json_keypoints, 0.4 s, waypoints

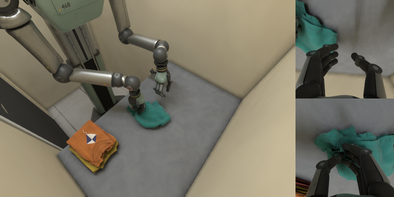R 446 -11 31, 7 1 -100, 56 83 5, 1, tips 0 -9 146, 23 3 145, 0 9 149, -23 -4 145. L 511 156 101, 30 -10 -95, 13 99 -7, 33, tips 0 26 144, 23 -25 147, 0 -25 147, -23 -26 146. Base. Camera 795 -297 785, -39 41 -82, 74 67 -2
{"right": {"points": [437.9, -12.6, 150.2, 440.5, -19.5, 30.0, 452.3, -2.3, 31.1], "thumb": [0.0, -9.3, 145.9], "index": [23.0, 2.6, 145.2], "middle": [0.0, 9.3, 148.7], "ring": [-23.0, -4.0, 144.6]}, "left": {"points": [475.6, 168.2, 215.1, 514.7, 182.0, 99.4, 507.9, 129.2, 103.1], "thumb": [0.0, 26.2, 144.4], "index": [23.0, -25.0, 146.6], "middle": [0.0, -24.8, 146.6], "ring": [-23.0, -25.6, 146.4]}, "base": [0.0, 0.0, 0.000]}

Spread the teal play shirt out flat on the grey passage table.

{"right": {"points": [439.6, -16.2, 167.4, 443.8, -22.7, 47.2, 454.7, -6.1, 48.4], "thumb": [0.0, 7.2, 138.1], "index": [23.0, -1.2, 143.6], "middle": [0.0, -4.6, 143.4], "ring": [-23.0, -6.2, 143.0]}, "left": {"points": [475.8, 168.2, 215.0, 514.9, 182.0, 99.3, 508.0, 129.2, 103.0], "thumb": [0.0, 26.7, 144.5], "index": [23.0, -25.7, 146.6], "middle": [0.0, -23.9, 146.3], "ring": [-23.0, -25.3, 145.9]}, "base": [0.2, 0.0, 0.000]}
